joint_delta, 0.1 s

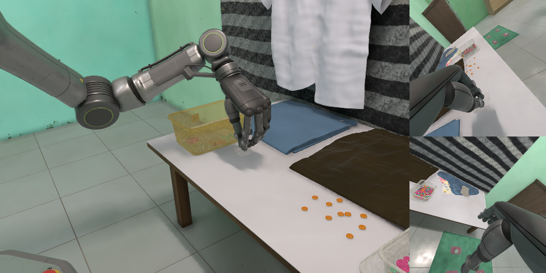R joints 28 67 123 62 -96 37, 567 -452 340, 0 0 -100, 100 0 0, 114, tips 18 -13 147, 25 124 148, 5 125 149, -15 125 145, -33 123 122. L joints 27 31 87 63 -91 -52, 642 338 80, 1 0 -100, -42 91 0, 0, tips 17 -46 150, 25 -61 150, 4 -56 149, -15 -57 145, -32 -60 130. Torso joints 292. Camera 416 -403 454, 16 90 -41, 98 -21 -8

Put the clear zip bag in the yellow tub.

L503556527552491546500t502478493i499513495m501503498r500499500l500499500
